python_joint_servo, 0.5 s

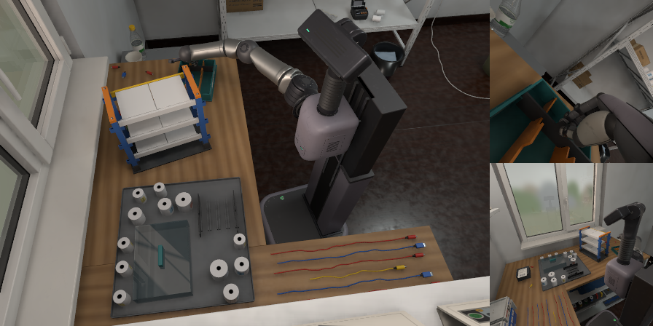R joints 106 68 39 45 -107 -72 98, 382 -692 63, -9 -12 -99, -38 -92 15, 0, tips 12 35 104, 20 44 105, 5 45 104, -9 36 47. Torso joints 704. Base. Camera 523 646 1207, -15 -52 -84, -96 28 0
arm.servo_j([1.857, 1.180, 0.675, 0.789, -1.866, -1.253, 1.703])
arm.gripper.move(0.000)
arm.move_thumb(0.012, 0.035, 0.104)
arm.move_index(0.020, 0.044, 0.105)
arm.move_middle(0.005, 0.045, 0.104)
arm.move_ring(-0.009, 0.036, 0.047)
torso.move(0.704)
base.move(0.000, 0.000, 0.000)

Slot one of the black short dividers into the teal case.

arm.servo_j([1.810, 1.164, 0.675, 0.765, -1.838, -1.226, 1.711])
arm.move_thumb(0.017, 0.069, 0.082)
arm.move_index(0.015, 0.023, 0.093)
arm.move_middle(0.004, 0.027, 0.093)
arm.move_ring(-0.008, 0.036, 0.047)
